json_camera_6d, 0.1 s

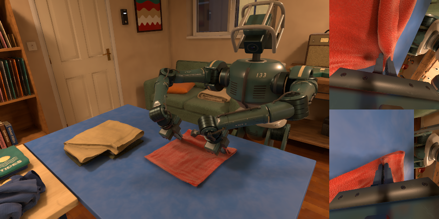R 72 131 1009, 47 55 69, 51 -81 30, 4. L 251 171 888, 47 55 69, 51 -81 29, 8. Base. Camera 1311, -6 -93 -37
{"right": {"position": [0.072, 0.131, 1.009], "rotation": [-0.719, -0.211, 0.662, 0.510, -0.808, 0.295], "gripper": 0.004}, "left": {"position": [0.251, 0.171, 0.888], "rotation": [-0.720, -0.215, 0.659, 0.509, -0.810, 0.291], "gripper": 0.008}, "base": [0.000, 0.000, 0.000]}

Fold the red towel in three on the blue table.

{"right": {"position": [0.074, 0.130, 1.011], "rotation": [-0.719, -0.214, 0.661, 0.496, -0.824, 0.274], "gripper": 0.001}, "left": {"position": [0.259, 0.168, 0.895], "rotation": [-0.720, -0.210, 0.662, 0.493, -0.825, 0.274], "gripper": 0.007}, "base": [0.000, 0.000, 0.000]}
